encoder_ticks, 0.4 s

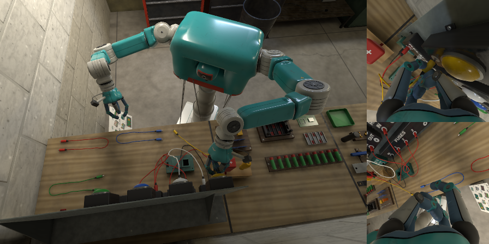R joints 53 62 -17 106 -95 88 1, 516 -280 1107, 43 42 -80, -57 -56 -60, 0, tips 0 22 80, 15 0 123, 0 -7 98, -15 0 123. L joints 115 51 -93 87 -96 74 96, 608 182 1164, 59 11 -80, 64 53 55, 0, tips 0 -22 80, 12 0 123, 0 7 98, -9 0 121. Torso joints 442. Base. Camera 765 112 1860, -39 -15 -91, -37 93 1
2652,2755,1853,3253,964,3049,2064,0,0,22,80,15,0,123,0,-7,98,-15,0,123,3354,2628,994,3034,954,2886,3143,0,0,-22,80,12,0,123,0,7,98,-9,0,121,442,0,0,2048

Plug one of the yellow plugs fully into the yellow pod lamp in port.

2655,2753,1851,3250,963,3049,2064,0,0,24,85,15,0,123,0,-17,87,-15,0,123,3351,2626,992,3024,950,2885,3136,0,0,-23,85,-5,0,113,0,17,87,5,0,112,442,0,0,2048
